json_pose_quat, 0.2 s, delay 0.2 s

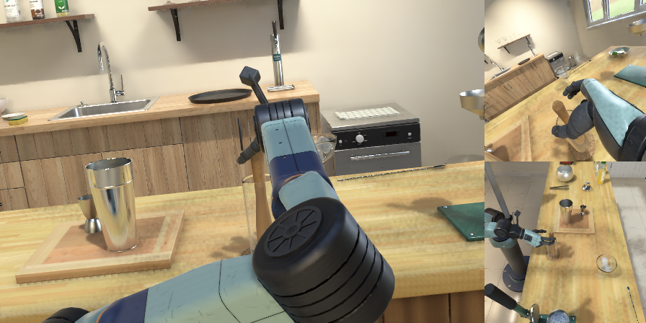R 293 453 208, -54 66 -51, 74 66 7, 70, tips 15 4 124, 23 89 125, 7 89 125, -10 40 61, -22 40 55. Camera 288 -679 469, -3 97 -24, 99 0 -11
{"arm": {"position": [0.293, 0.453, 0.208], "rotation": [0.437, -0.340, -0.801, -0.229], "gripper": 0.070, "thumb": [0.015, 0.004, 0.124], "index": [0.023, 0.089, 0.125], "middle": [0.007, 0.089, 0.125], "ring": [-0.010, 0.040, 0.061], "little": [-0.022, 0.040, 0.055]}}

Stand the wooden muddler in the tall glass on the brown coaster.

{"arm": {"position": [0.326, 0.414, 0.273], "rotation": [0.437, -0.339, -0.801, -0.228], "gripper": 0.071, "thumb": [0.015, 0.003, 0.124], "index": [0.023, 0.090, 0.125], "middle": [0.006, 0.090, 0.125], "ring": [-0.010, 0.040, 0.065], "little": [-0.021, 0.039, 0.060]}}
